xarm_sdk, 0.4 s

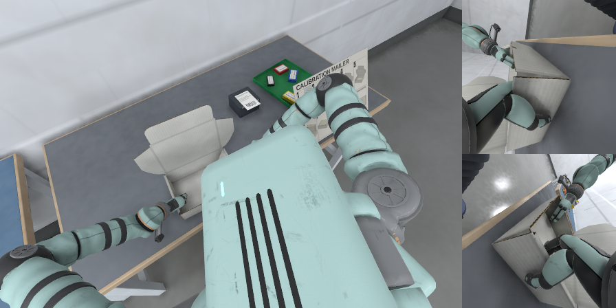R 439 -109 39, 33 -4 -94, 11 99 -1, 30, tips 12 17 104, 17 59 104, 4 61 104. L 450 133 25, 53 -1 -85, -2 100 -3, 13, tips 13 -26 104, 17 -52 105, 3 -53 105. Base. Camera 57 69 842, 49 -23 -84, -49 -87 -5
right.set_servo_cartesian([439.3, -109.4, 38.8, -179.6, 19.6, 173.8])
right.set_gripper_position(317)
right.move_thumb(11.8, 17.4, 103.9)
right.move_index(17.3, 58.9, 104.5)
right.move_middle(3.9, 61.3, 104.2)
left.set_servo_cartesian([450.4, 133.0, 24.9, -178.3, 32.2, -178.1])
left.set_gripper_position(141)
left.move_thumb(12.6, -26.1, 104.5)
left.move_index(17.4, -51.6, 104.8)
left.move_middle(3.4, -52.6, 104.7)
base.move(0.0, 0.0, 0.0)

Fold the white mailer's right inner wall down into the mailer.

right.set_servo_cartesian([439.8, -113.6, 32.6, -177.8, 19.8, 174.4])
right.set_gripper_position(54)
right.move_thumb(14.6, 37.0, 99.9)
right.move_index(17.3, 48.3, 102.2)
right.move_middle(3.9, 53.9, 103.4)
left.set_servo_cartesian([451.2, 133.7, 20.2, -177.9, 33.1, -178.0])
left.set_gripper_position(0)
left.move_thumb(13.5, -31.0, 103.4)
left.move_index(17.3, -51.0, 104.8)
left.move_middle(3.4, -52.3, 104.9)
base.move(0.0, 0.1, 0.0)
